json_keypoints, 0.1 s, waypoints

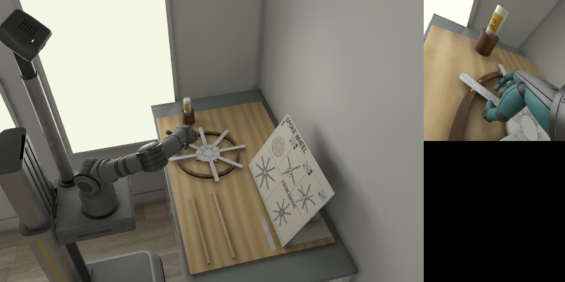R 463 275 23, -15 15 -98, 70 71 0, 16, tips 14 20 91, 14 59 92, 6 37 60. Base. Camera 262 -1071 1330, 16 71 -69, 97 -23 -2
{"arm": {"points": [480.7, 257.3, 140.3, 450.4, 262.1, 22.9, 475.4, 287.4, 22.9], "thumb": [14.3, 20.0, 90.6], "index": [14.2, 59.2, 92.1], "middle": [5.5, 37.0, 60.5]}, "base": [0.0, 0.0, 0.000]}

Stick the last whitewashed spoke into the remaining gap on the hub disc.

{"arm": {"points": [490.7, 211.1, 173.6, 460.0, 215.9, 56.2, 485.9, 241.6, 56.2], "thumb": [14.4, 19.3, 90.5], "index": [14.2, 59.3, 92.0], "middle": [5.5, 36.2, 61.8]}, "base": [-0.1, -0.4, 0.000]}
